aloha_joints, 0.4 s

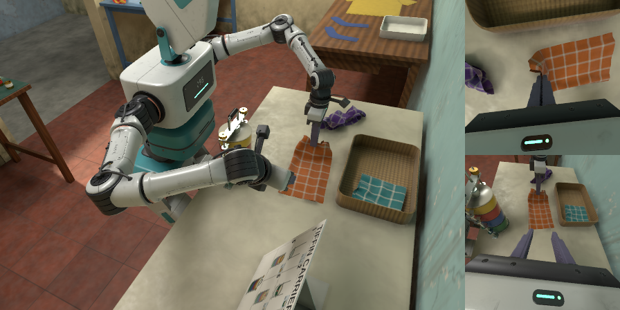R joints 101 65 -86 88 -50 77 -54, 506 -237 229, 14 69 -71, 98 -20 0, 49. L joints 108 23 -115 80 110 -75 50, 530 121 69, 0 -2 -100, -2 -100 2, 3. Torso joints 285. Base. Camera 661 -837 855, -33 67 -66, 92 39 -6
[1.882, 0.399, -1.999, 1.399, 1.926, -1.313, 0.873, 0.02, 1.755, 1.136, -1.496, 1.541, -0.870, 1.344, -0.945, 0.38, 0.285, 0.000, 0.000, 0.000]

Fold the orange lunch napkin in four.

[1.919, 0.307, -1.946, 1.336, 1.965, -1.391, 0.911, 0.00, 1.755, 1.137, -1.496, 1.541, -0.870, 1.344, -0.945, 0.38, 0.285, 0.000, 0.000, 0.000]
